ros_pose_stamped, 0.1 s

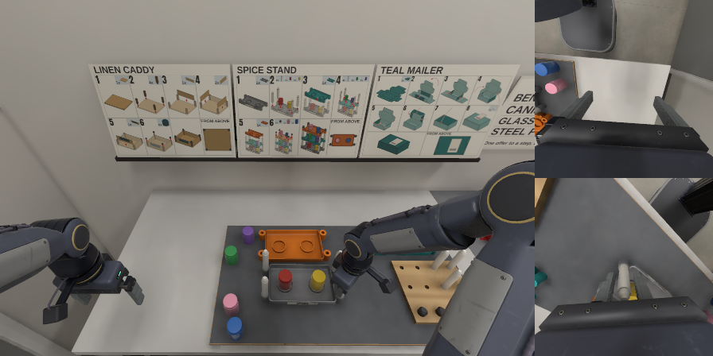R 384 -214 92, 0 1 -100, -70 71 1, 33. L 298 348 217, 0 0 -100, 0 100 0, 110. Base. Head 0 41. Camera 56 0 787, 75 0 -66, 0 -100 0
right_pose: {position: {x: 0.3835, y: -0.2144, z: 0.0918}, orientation: {x: 0.381, y: -0.924, z: -0.004, w: 0.001}}
right_gripper: {position: 0.0331}
left_pose: {position: {x: 0.2984, y: 0.3477, z: 0.2174}, orientation: {x: 0.000, y: -1.000, z: 0.000, w: 0.001}}
left_gripper: {position: 0.1100}
base: {forward: 0.0000, left: 0.0000, turn_left: 0.000}
head: {pan: 0.001, tilt: 0.716}

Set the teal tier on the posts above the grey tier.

right_pose: {position: {x: 0.3837, y: -0.2142, z: 0.1094}, orientation: {x: 0.381, y: -0.924, z: -0.004, w: 0.001}}
left_pose: {position: {x: 0.2983, y: 0.3477, z: 0.2174}, orientation: {x: 0.000, y: -1.000, z: 0.000, w: 0.001}}
base: {forward: 0.0001, left: 0.0000, turn_left: 0.000}
head: {pan: -0.002, tilt: 0.717}
